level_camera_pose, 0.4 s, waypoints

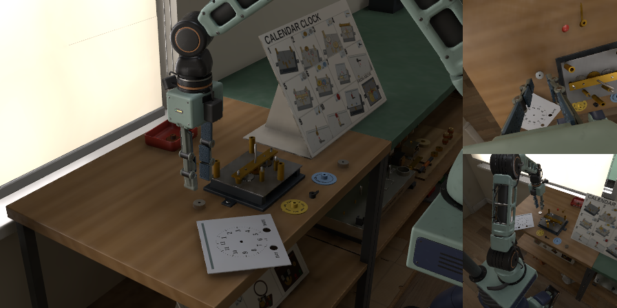R -67 594 1052, 0 100 1, 58 -1 82, 34. Base. Camera 671, 0 46 89, 100 0 0
R483648513500600501558499582034 B500500500

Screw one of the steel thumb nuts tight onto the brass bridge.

R483660513499600500557500582034
